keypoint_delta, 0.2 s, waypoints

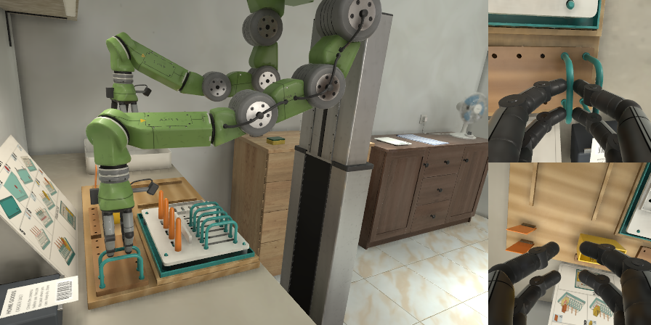R -375 222 1039, 0 100 0, 67 0 -75, 21, tips 19 -18 147, 18 19 146, -18 18 147, -18 -19 146. L -248 395 623, 6 99 -12, 44 -14 -89, 5, tips 18 10 147, 18 -11 148, -18 -11 147, -18 10 148. Base. Camera 1274, 2 28 96, 100 -7 0

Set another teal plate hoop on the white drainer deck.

R500500500502500496496500503i500499500m500500499r500500500 L500501500499501505503500496t500490495i500514493m500515493r500487493 B500500500
